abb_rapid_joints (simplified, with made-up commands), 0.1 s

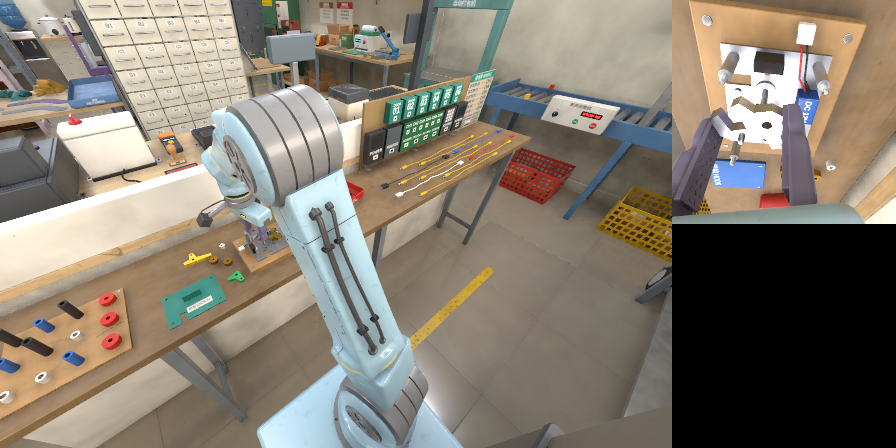R joints -14 20 -13 103 -13 67 51, 527 36 91, 0 -1 -100, 93 35 0, 45. Torso joints 367. Base. Camera 7 135 541, 60 -44 -67, -59 -81 0
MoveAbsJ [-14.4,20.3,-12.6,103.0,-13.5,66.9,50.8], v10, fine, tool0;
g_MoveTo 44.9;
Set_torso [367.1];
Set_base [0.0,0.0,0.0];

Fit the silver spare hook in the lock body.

MoveAbsJ [-15.3,21.0,-16.8,104.8,-10.8,64.6,64.9], v200, fine, tool0;
g_MoveTo 35.5;
Set_base [0.0,0.2,0.0];
